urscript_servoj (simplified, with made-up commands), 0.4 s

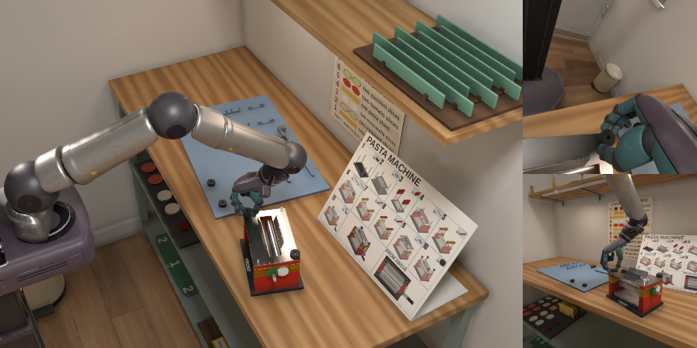R joints 18 64 14 64 11 82 -143, 556 -28 132, -1 0 -100, -65 76 1, 17, tips 15 30 124, 24 62 126, 6 63 125, -10 41 64, -21 40 57. Torso joints 843. Base. Camera 64 -1123 1290, 33 68 -65, 89 -45 -1
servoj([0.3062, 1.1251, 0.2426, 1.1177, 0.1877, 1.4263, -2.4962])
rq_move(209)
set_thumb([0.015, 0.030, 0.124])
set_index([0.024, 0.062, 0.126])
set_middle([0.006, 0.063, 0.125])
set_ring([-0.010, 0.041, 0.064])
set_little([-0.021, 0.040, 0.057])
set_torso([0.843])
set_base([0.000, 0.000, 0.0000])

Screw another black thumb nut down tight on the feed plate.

servoj([0.4554, 0.9307, 0.2395, 1.5399, 0.6379, 0.8236, -2.0693])
rq_move(249)
set_thumb([0.017, 0.046, 0.119])
set_index([0.022, 0.053, 0.123])
set_middle([0.006, 0.055, 0.122])
set_ring([-0.010, 0.041, 0.059])
set_little([-0.021, 0.039, 0.054])
set_base([0.000, 0.000, 0.0001])
